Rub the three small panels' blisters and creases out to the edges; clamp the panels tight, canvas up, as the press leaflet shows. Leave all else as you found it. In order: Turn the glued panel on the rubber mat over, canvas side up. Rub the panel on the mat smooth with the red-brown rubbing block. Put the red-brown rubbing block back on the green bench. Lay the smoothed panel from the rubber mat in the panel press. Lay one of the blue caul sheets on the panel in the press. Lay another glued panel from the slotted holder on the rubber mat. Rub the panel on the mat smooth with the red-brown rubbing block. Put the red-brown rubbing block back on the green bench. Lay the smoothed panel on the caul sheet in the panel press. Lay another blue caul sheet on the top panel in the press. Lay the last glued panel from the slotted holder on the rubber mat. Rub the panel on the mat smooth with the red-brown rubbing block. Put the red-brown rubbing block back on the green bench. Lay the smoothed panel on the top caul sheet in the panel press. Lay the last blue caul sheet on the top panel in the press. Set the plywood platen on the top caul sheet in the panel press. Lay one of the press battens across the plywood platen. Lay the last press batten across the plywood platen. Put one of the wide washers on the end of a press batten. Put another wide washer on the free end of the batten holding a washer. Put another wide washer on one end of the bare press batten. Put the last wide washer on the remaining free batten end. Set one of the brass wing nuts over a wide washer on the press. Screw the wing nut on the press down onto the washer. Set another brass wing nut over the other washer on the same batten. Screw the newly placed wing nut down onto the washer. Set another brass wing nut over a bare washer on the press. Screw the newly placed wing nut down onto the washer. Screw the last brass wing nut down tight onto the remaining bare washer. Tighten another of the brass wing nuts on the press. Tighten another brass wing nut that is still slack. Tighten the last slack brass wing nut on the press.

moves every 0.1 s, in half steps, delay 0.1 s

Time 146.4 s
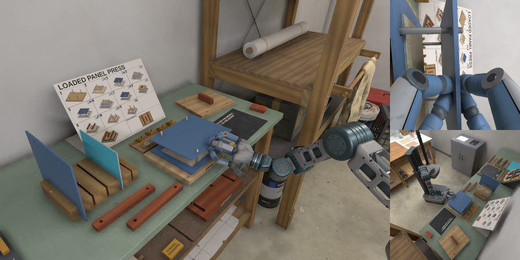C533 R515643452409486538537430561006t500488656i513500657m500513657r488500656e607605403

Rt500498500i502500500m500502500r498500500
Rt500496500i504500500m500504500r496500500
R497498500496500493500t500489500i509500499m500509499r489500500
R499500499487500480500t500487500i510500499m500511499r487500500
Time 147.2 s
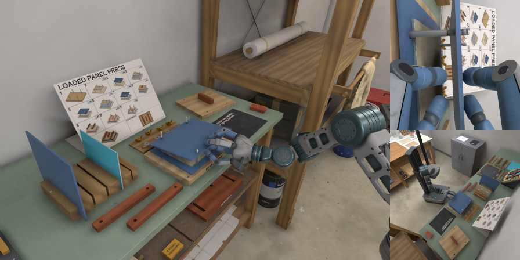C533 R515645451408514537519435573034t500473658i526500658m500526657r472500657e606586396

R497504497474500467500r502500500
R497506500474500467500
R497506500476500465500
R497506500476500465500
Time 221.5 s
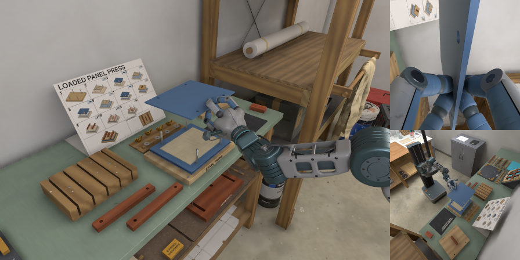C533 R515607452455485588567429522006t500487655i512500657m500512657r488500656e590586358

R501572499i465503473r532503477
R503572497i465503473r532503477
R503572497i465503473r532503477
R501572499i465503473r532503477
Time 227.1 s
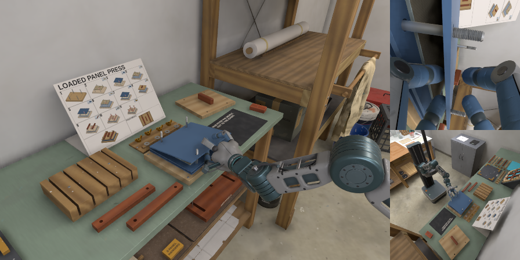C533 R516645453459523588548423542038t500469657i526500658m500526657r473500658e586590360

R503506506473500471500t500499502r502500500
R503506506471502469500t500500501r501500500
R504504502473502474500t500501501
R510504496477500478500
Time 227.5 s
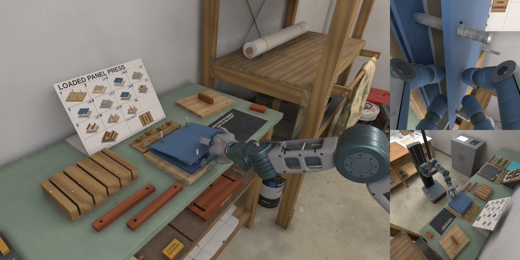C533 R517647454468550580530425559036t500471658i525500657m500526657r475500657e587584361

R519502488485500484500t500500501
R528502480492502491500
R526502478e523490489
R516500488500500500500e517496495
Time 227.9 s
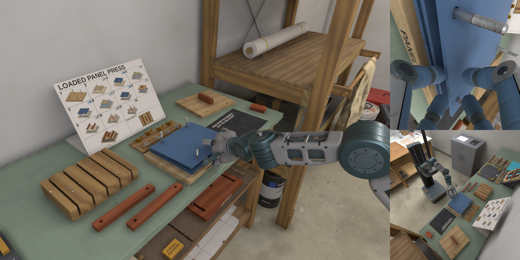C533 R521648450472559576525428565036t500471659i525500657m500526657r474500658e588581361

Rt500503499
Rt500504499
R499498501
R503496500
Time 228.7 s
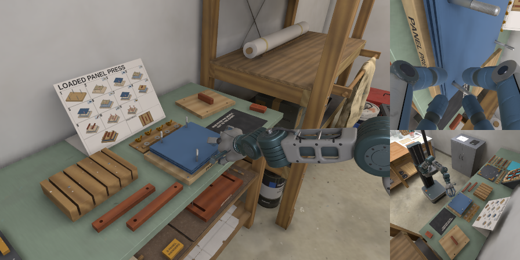C533 R527641447472559575519426565041t500470658i529500658m500530658r471500658e596575358

R548494502494460456500
R545498504493452449500
R541500506490446449500
R535502505490444452500
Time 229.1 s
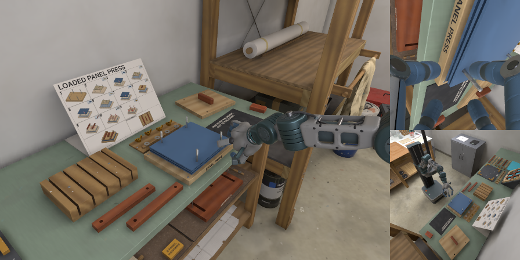C533 R537641447472572563471431567056t500463658i538500657m500537657r463500658e605572360

R534500507492440453500
R530500505492438456500
R527500505490436460500
R525500506490436463500
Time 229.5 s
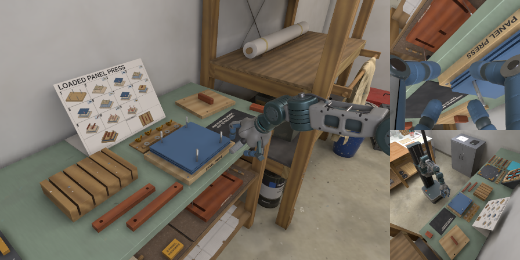C533 R543641448473585546426451546056t500463658i538500657m500537657r463500658e608572366

R527500505491434467500
R523502504490432471500
R521502505488430473500
R520502506489432477500
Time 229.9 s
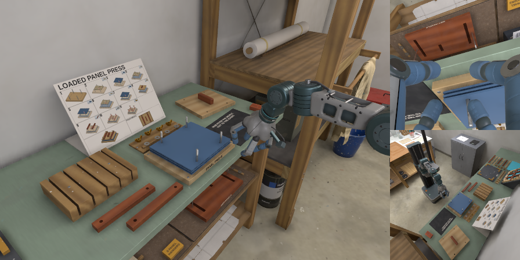C533 R548642448475593526404473505056t500463658i538500657m500537657r463500658e608577374

R514502503492456486500
R507500502497482494500
hold
hold
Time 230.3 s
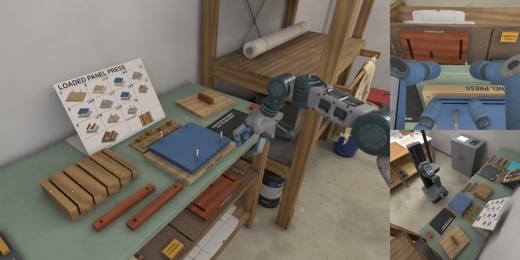C533 R550642448477595519403479486056t500463658i538500657m500537657r463500658e607581378

hold
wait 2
R499502499
hold
hold
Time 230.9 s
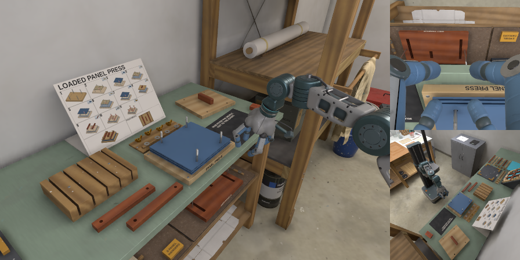C533 R550642448477595519403479486056t500463658i538500657m500537657r463500658e607581378

hold
B500500497
B500500485
B500500468
R506500503 B500500451
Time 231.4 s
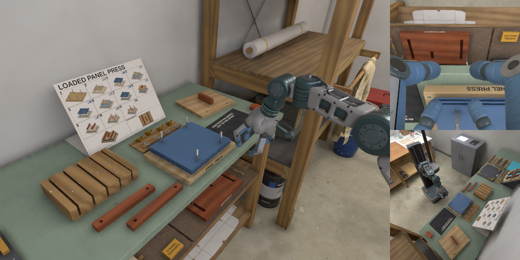C533 R554642451478595520403479489056t500463658i538500657m500537657r463500658e611581380

B500500441
R504500502499502501500 B500500435
B500500434
R500500500500500500500 B500500438
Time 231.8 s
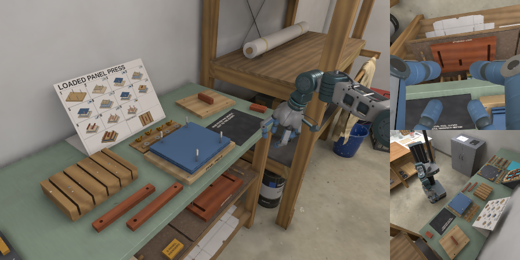C533 R587642466481596523403479508056t500463658i538500657m500537657r463500658e631581385

B500500448
B500500461
R496500498 B500500478
B501500493
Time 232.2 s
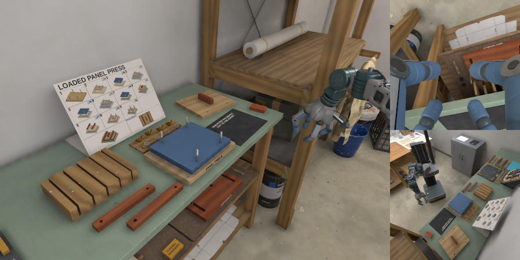C533 R615642473485595526405479522056t500463658i538500657m500537657r463500658e644581387

R494500500 B506500502
B514500505
B523500506
B531500507
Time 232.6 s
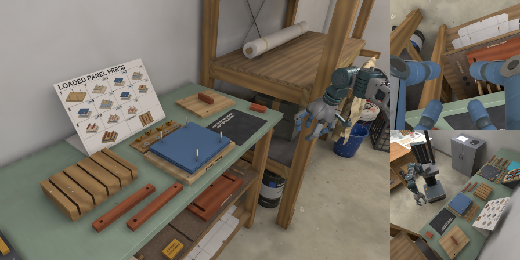C533 R612642476485595526405479522056t500463658i538500657m500537657r463500658e641581392

B538500508
B545500510
B551501511
B557501513
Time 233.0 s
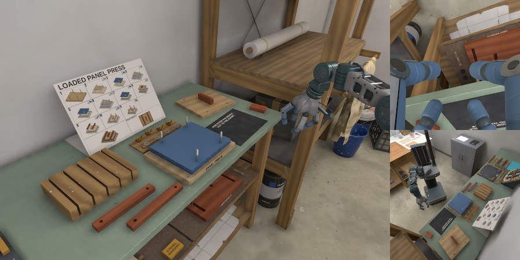C533 R600642492484595525404479519056t500463658i538500657m500537657r463500658e629581409

B561501512
R500500500 B564501512
B567501514
B569501514
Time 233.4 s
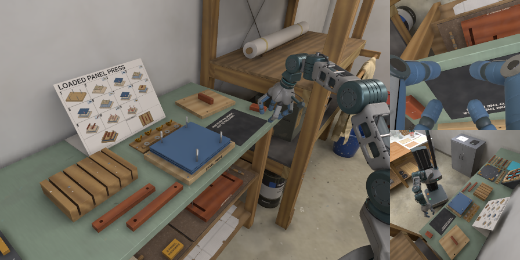C533 R580642514483595524403479515056t500463658i538500657m500537657r463500658e612581434

B569501514
B569501515
B568501515
B565501513
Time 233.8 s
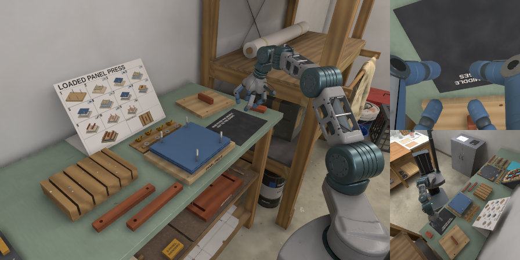C533 R556642539482595524403479510056t500463658i538500657m500537657r463500658e592581460

R500500500 B561501512
B557501512
B552500511
B546500509
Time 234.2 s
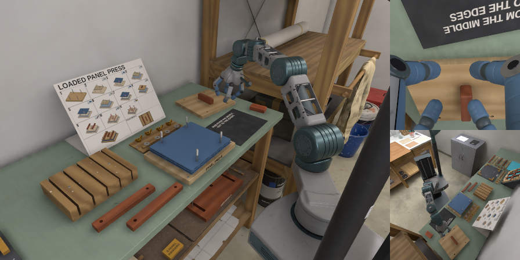C533 R535642559481596523402479507056t500463658i538500657m500537657r463500658e575581481

B539500509
B532500508
B524500506
B516500504
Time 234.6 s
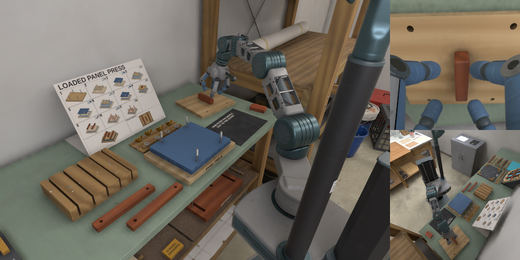C533 R522642571481596522402479504056t500463658i538500657m500537657r463500658e565581493

B507500502
hold
hold
hold
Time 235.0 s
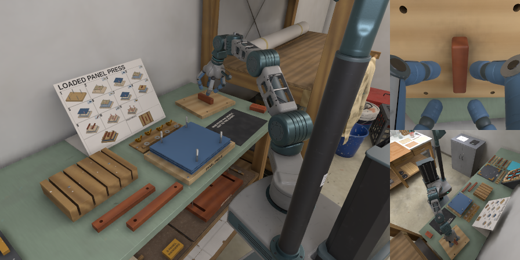C533 R519642573481595522402479504056t500463658i538500657m500537657r463500658e564581494

hold
hold
R489514502500498500500
R479530506500496500500
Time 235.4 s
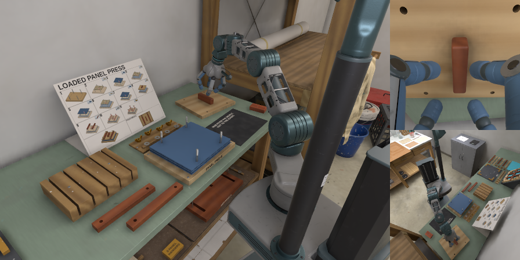C533 R519642573480595522402479504056t500463658i538500657m500537657r463500658e563582494

R481540506
R493540504
R500538500
R500538500t500507500i495500500m500495500r506500500
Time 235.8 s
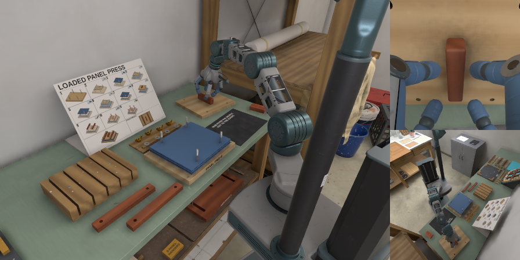C533 R516651574480596522402479502056t500463658i538500657m500537657r463500658e561584496

R500530500t500513500i488500500m500489500r512500500
R500518500t500513500m500489500r512500500
R500508500t500506500i488500500m500488500r511500500
Rt500500499i501500500m500501500r502500500
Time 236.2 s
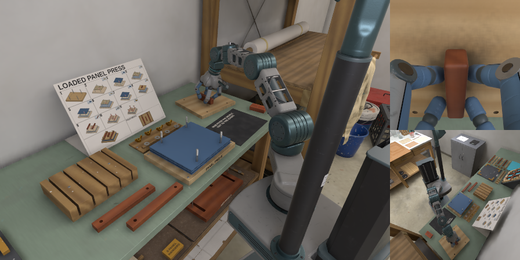C533 R516656574480595522402479502037t500473658i529500658m500529658r472500658e561585496

Rt500510495i487500494m500487494r513500494
Rt500520490i474500486m500474486r526500485
Rt500526487i465500480m500464479r535500478
Ri465500480
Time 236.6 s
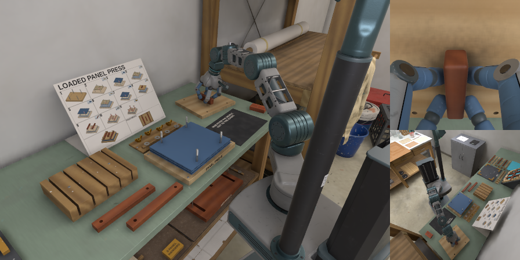C533 R516656574480595522402479502033t500475657i527500656m500527657r475500657e561585496

hold
hold
R499476496
R499450487500498500500
R491432462
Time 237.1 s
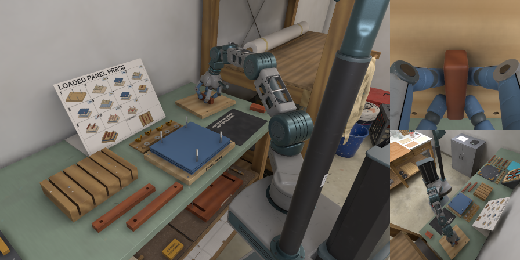C533 R516652573480596521402479502032t500476657i527500656m500527657r475500657e562583495

R490432430500498500500
R485440410500496500500
R485444405500496500500
R485446402500496500500
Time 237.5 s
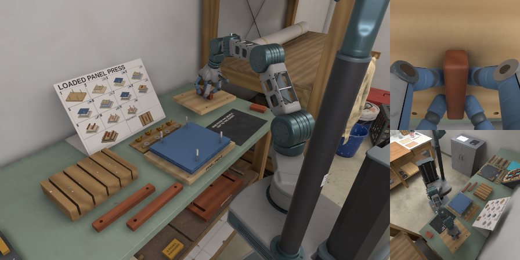C533 R513640556480596521402479500032t500476657i527500656m500527657r475500657e565571482

R485446402500496500500
R482446402500496500500
R483446403497496500500
R483452400497496500500
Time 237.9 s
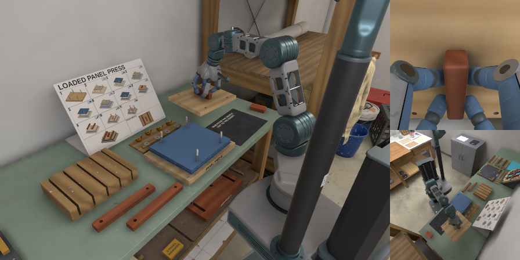C533 R510630536479595521402479497032t500476657i527500656m500527657r475500657e570562467

R484460398499496499500e529480443
R482474396500494500500
R482484393
R481492392499496501500
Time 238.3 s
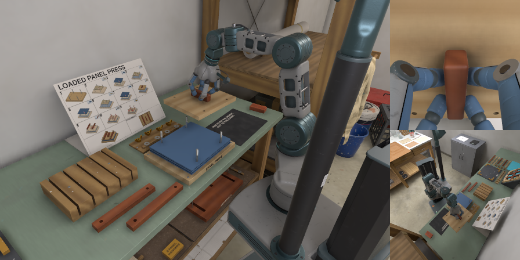C533 R507625514478595521402479494032t500476657i527500656m500527657r475500657e577558455

R480494390499494499500
R481496392499494499500t500523488m501465479
R482496393
R482496393499496501500
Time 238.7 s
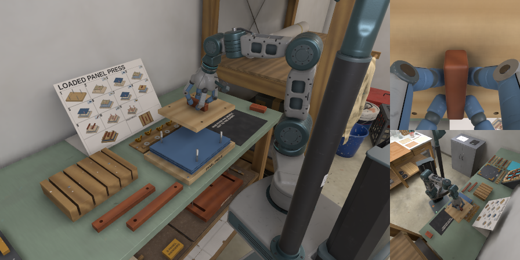C533 R503625491478595520403479491032t500476657i527500656m500527657r475500657e582556447

R482496390500494500500
R481500392499494499500
R483506400499496499500
R491504437
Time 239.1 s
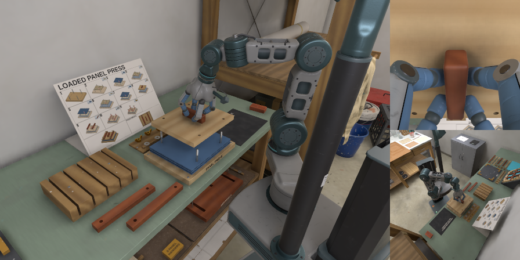C533 R499625471477595519403479488032t500476657i527500656m500527657r475500657e584556446

R498500477
Rm501465479
Rm501465479
Rm501465479
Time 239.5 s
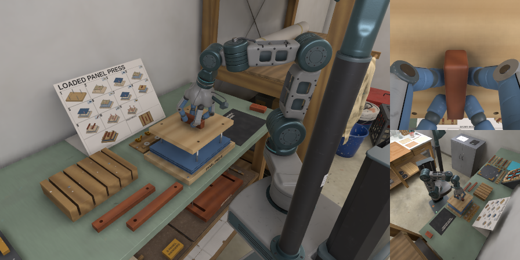C533 R499626466477596519403479487032t500476657i527500656m500527657r475500657e584556446

R500502500m501465479
R496514501499500501500m501465479
R496518501m502465479
Rm502465479
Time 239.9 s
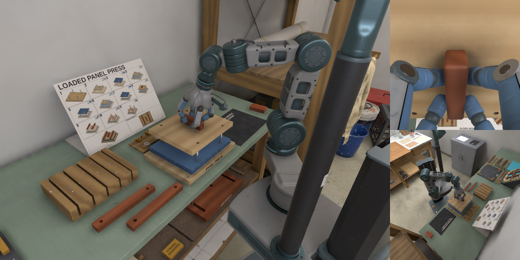C533 R498629466477596518403479487032t500476657i527500656m500527657r475500657e583556446

Rm502465479
Rm502465479
Rm502465479
R501498499m502465479
R501502499m502465479
